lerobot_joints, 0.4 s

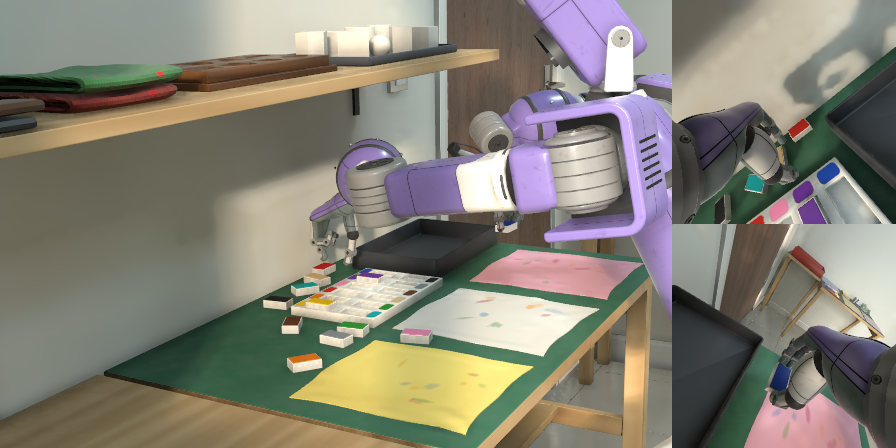R joints 132 68 -107 115 -116 108 -44, 456 -389 70, 0 1 -100, -2 -100 -1, 42, tips 15 18 124, 23 75 125, 7 75 125, -10 42 56. L joints 113 5 -84 68 44 -71 64, 663 -69 49, 3 0 -100, -100 7 -3, 25, tips 15 -19 125, 15 -75 125, 6 -43 74, -10 -40 66. Torso joints 317. Base. Camera -379 1435 544, 55 -80 -23, -83 -56 -3
{"right_j1.pos": 132.2, "right_j2.pos": 68.2, "right_j3.pos": -107.0, "right_j4.pos": 115.3, "right_j5.pos": -116.0, "right_j6.pos": 107.5, "right_j7.pos": -44.1, "right_grip.pos": 43, "right_thumb_x.pos": 14.8, "right_thumb_y.pos": 18.4, "right_thumb_z.pos": 124.2, "right_index_x.pos": 23.4, "right_index_y.pos": 75.0, "right_index_z.pos": 125.0, "right_middle_x.pos": 6.6, "right_middle_y.pos": 74.9, "right_middle_z.pos": 124.9, "right_ring_x.pos": -9.9, "right_ring_y.pos": 42.5, "right_ring_z.pos": 56.5, "left_j1.pos": 112.9, "left_j2.pos": 5.4, "left_j3.pos": -84.3, "left_j4.pos": 67.8, "left_j5.pos": 44.1, "left_j6.pos": -70.9, "left_j7.pos": 63.9, "left_grip.pos": 26, "left_thumb_x.pos": 14.8, "left_thumb_y.pos": -18.8, "left_thumb_z.pos": 124.6, "left_index_x.pos": 15.2, "left_index_y.pos": -75.1, "left_index_z.pos": 125.2, "left_middle_x.pos": 6.4, "left_middle_y.pos": -43.3, "left_middle_z.pos": 74.3, "left_ring_x.pos": -10.1, "left_ring_y.pos": -40.5, "left_ring_z.pos": 66.2, "t1.pos": 316.5, "forward.pos": 0.0, "left.pos": 0.0, "turn_left.pos": 0.0}

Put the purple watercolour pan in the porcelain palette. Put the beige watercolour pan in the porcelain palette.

{"right_j1.pos": 132.2, "right_j2.pos": 68.2, "right_j3.pos": -107.0, "right_j4.pos": 115.3, "right_j5.pos": -116.0, "right_j6.pos": 107.5, "right_j7.pos": -44.1, "right_grip.pos": 28, "right_thumb_x.pos": 15.7, "right_thumb_y.pos": 29.1, "right_thumb_z.pos": 122.7, "right_index_x.pos": 22.7, "right_index_y.pos": 69.3, "right_index_z.pos": 124.4, "right_middle_x.pos": 6.4, "right_middle_y.pos": 68.0, "right_middle_z.pos": 123.2, "right_ring_x.pos": -9.9, "right_ring_y.pos": 41.7, "right_ring_z.pos": 57.0, "left_j1.pos": 112.1, "left_j2.pos": 12.0, "left_j3.pos": -83.5, "left_j4.pos": 72.5, "left_j5.pos": 45.3, "left_j6.pos": -65.9, "left_j7.pos": 56.8, "left_grip.pos": 37, "left_thumb_x.pos": 14.8, "left_thumb_y.pos": -9.6, "left_thumb_z.pos": 124.7, "left_index_x.pos": 15.1, "left_index_y.pos": -84.1, "left_index_z.pos": 125.2, "left_middle_x.pos": 6.3, "left_middle_y.pos": -43.3, "left_middle_z.pos": 74.8, "left_ring_x.pos": -10.0, "left_ring_y.pos": -40.0, "left_ring_z.pos": 66.8, "t1.pos": 316.5, "forward.pos": 0.0, "left.pos": 0.0, "turn_left.pos": 0.0}
